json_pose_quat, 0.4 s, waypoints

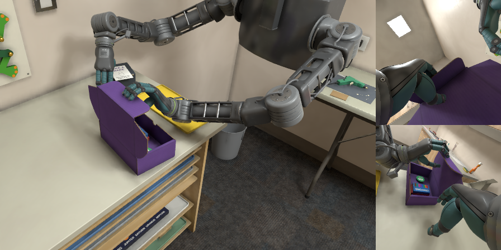R 606 -282 958, 4 4 -100, 60 80 6, 72, tips 15 3 125, 22 90 126, 4 90 125, -13 91 122. L 661 -78 1016, 100 -5 -4, -3 14 -99, 44, tips 16 -21 124, 21 -81 124, 5 -80 124, -13 -76 122. Base. Camera 1106 613 1577, -57 -55 -61, -73 67 8
{"right": {"position": [0.606, -0.282, 0.958], "rotation": [0.012, 0.318, 0.948, 0.025], "gripper": 0.072, "thumb": [0.015, 0.003, 0.125], "index": [0.022, 0.090, 0.126], "middle": [0.004, 0.090, 0.125], "ring": [-0.013, 0.091, 0.122]}, "left": {"position": [0.661, -0.078, 1.016], "rotation": [0.510, -0.459, 0.556, -0.469], "gripper": 0.044, "thumb": [0.016, -0.021, 0.124], "index": [0.021, -0.081, 0.124], "middle": [0.005, -0.080, 0.124], "ring": [-0.013, -0.076, 0.122]}, "base": [0.000, 0.000, 0.000]}

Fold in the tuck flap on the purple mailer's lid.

{"right": {"position": [0.606, -0.282, 0.957], "index": [0.021, 0.090, 0.126], "middle": [0.004, 0.091, 0.125]}, "left": {"position": [0.636, -0.076, 1.051], "rotation": [0.404, -0.535, 0.642, -0.372], "gripper": 0.040, "thumb": [0.015, -0.021, 0.124], "index": [0.021, -0.079, 0.126], "middle": [0.004, -0.078, 0.126], "ring": [-0.012, -0.073, 0.122]}}
